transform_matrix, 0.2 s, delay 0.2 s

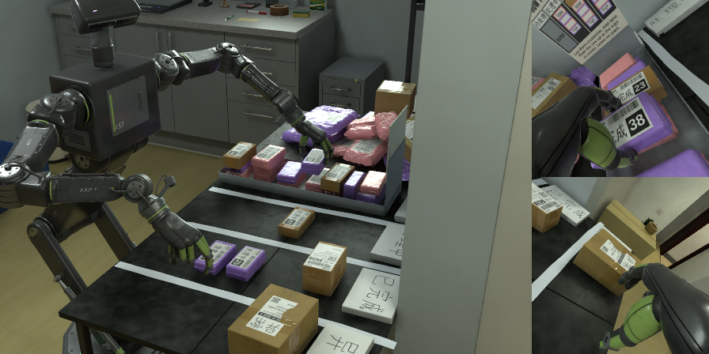R 559 -325 186, 8 1 -100, 99 9 8, 84, tips 15 -3 125, 23 96 125, 6 96 125, -10 40 66, -21 39 59. L 472 491 110, 8 2 -100, -98 -18 -8, 61, tips 15 -10 124, 24 -85 125, 7 -86 125, -10 -40 59, -21 -41 54. Base. Camera 1407 -1339 1073, -47 76 -45, 85 52 -2
right matrix: -0.091 0.993 0.077 0.559 0.996 0.091 0.009 -0.325 0.002 0.078 -0.997 0.186; gripper: 0.084; thumb: 0.015 -0.003 0.125; index: 0.023 0.096 0.125; middle: 0.006 0.096 0.125; ring: -0.010 0.040 0.066; little: -0.021 0.039 0.059
left matrix: 0.182 -0.980 0.076 0.472 -0.983 -0.181 0.024 0.491 -0.010 -0.079 -0.997 0.110; gripper: 0.061; thumb: 0.015 -0.010 0.124; index: 0.024 -0.085 0.125; middle: 0.007 -0.086 0.125; ring: -0.010 -0.040 0.059; little: -0.021 -0.041 0.054
base: 0.000 0.000 0.000

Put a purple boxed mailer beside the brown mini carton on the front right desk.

right matrix: -0.091 0.993 0.077 0.559 0.996 0.091 0.009 -0.326 0.002 0.077 -0.997 0.186; index: 0.023 0.097 0.126
left matrix: 0.160 -0.984 0.076 0.492 -0.987 -0.159 0.023 0.419 -0.010 -0.079 -0.997 0.152; gripper: 0.046; thumb: 0.017 -0.044 0.117; index: 0.023 -0.068 0.124; middle: 0.006 -0.067 0.121; ring: -0.011 -0.042 0.057; little: -0.021 -0.042 0.051
